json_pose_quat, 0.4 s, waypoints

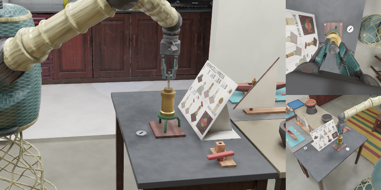R 726 -150 267, 0 0 -100, -90 43 0, 28. Camera 79 -1743 791, 30 89 -34, 95 -31 2
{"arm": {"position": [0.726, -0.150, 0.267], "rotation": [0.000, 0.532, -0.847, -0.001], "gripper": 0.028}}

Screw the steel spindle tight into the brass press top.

{"arm": {"position": [0.725, -0.151, 0.266], "rotation": [0.000, 0.528, -0.849, -0.001], "gripper": 0.042}}
